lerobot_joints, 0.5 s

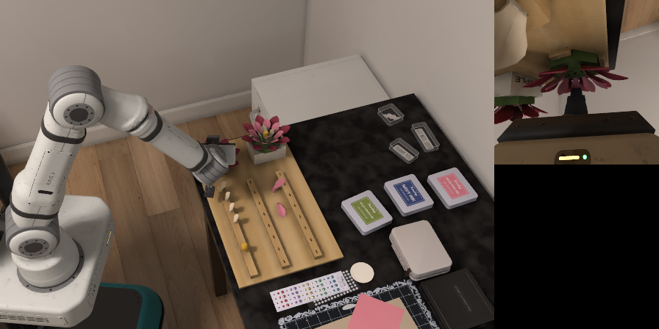R joints -21 22 124 80 53 -137, 440 331 54, -7 81 -58, -100 -8 1, 0. Torso joints 290. Base. Camera 642 -741 1258, -7 64 -76, 100 9 -2
{"j1.pos": -20.7, "j2.pos": 21.6, "j3.pos": 124.0, "j4.pos": 79.8, "j5.pos": 52.8, "j6.pos": -136.6, "grip.pos": 0, "t1.pos": 289.9, "forward.pos": 0.0, "left.pos": 0.0, "turn_left.pos": 0.0}

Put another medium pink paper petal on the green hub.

{"j1.pos": -18.0, "j2.pos": 16.8, "j3.pos": 122.3, "j4.pos": 68.0, "j5.pos": 52.7, "j6.pos": -121.2, "grip.pos": 26, "t1.pos": 289.9, "forward.pos": -0.2, "left.pos": 0.0, "turn_left.pos": 0.0}
